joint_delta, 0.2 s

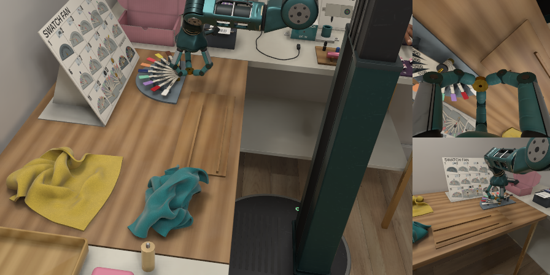R joints 3 -6 94 -39 -76 -105, 361 -84 73, 0 -1 -100, -29 96 0, 23, tips 0 -21 136, 16 9 136, -17 10 136. Torso joints 834. Base. Camera 196 1151 766, 6 -80 -60, -99 -13 7

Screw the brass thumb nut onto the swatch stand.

R531501519542589351485t500504498i494496496m506496496 B500500500
